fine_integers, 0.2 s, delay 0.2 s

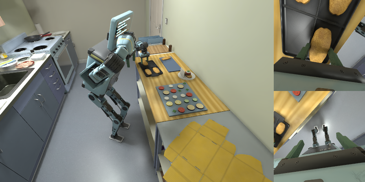R 296 -45 306, 0 0 -100, 0 -100 0, 110. L 242 465 52, 0 0 -100, -77 -64 0, 61. Base. Camera 725 -986 823, -30 72 -62, 94 35 -6
29596,-4509,30609,-31413,9,10,11000,24240,46492,5154,-28429,13327,-43,6129,0,0,0

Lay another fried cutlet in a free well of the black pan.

29582,-4513,30639,-31416,6,-8,11000,23392,45952,3862,-28084,14228,-5,6024,10,-21,1
